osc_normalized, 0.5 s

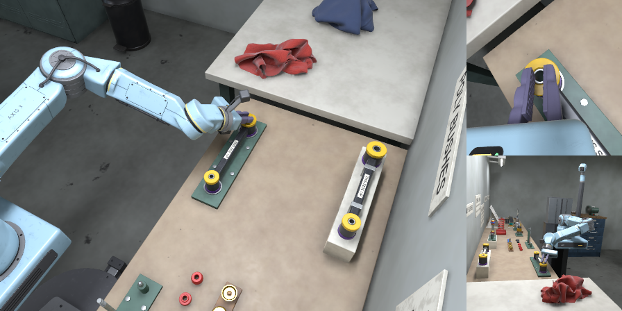R 682 -355 79, 75 -41 -53, -49 -87 -1, 12. Camera 58 -659 843, 51 30 -80, 46 -89 -4

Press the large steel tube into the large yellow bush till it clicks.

[-0.008, 0.006, 0.153, 0.000, 0.000, 0.000, -0.44]
